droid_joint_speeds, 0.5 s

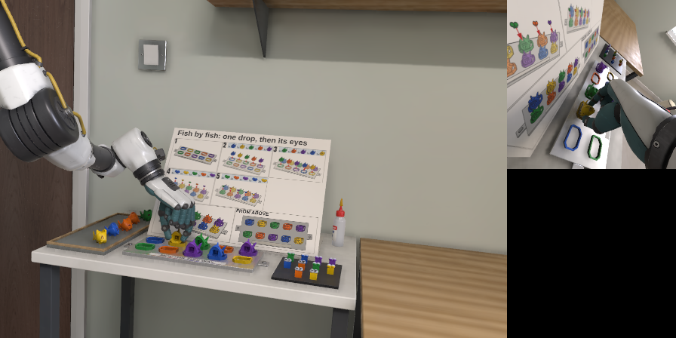R joints -14 29 92 -8 -85 107, 267 -511 32, 2 0 -100, -17 -99 -1, 11, tips 15 29 124, 15 64 126, 7 45 63, -10 42 56, -22 41 51. Torso joints 461. Base. Camera -756 -734 336, 99 5 -13, 6 -100 6

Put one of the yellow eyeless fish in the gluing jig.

[0.01, -0.02, -0.04, -0.01, 0.03, 0.00, 1.00, -0.003, -0.018, 0.004, -0.003, 0.016, 0.004, 0.000, 0.000, 0.000, 0.000, 0.000, 0.000, -0.002, 0.003, -0.001, 0.000, 0.000, 0.000, 0.000]
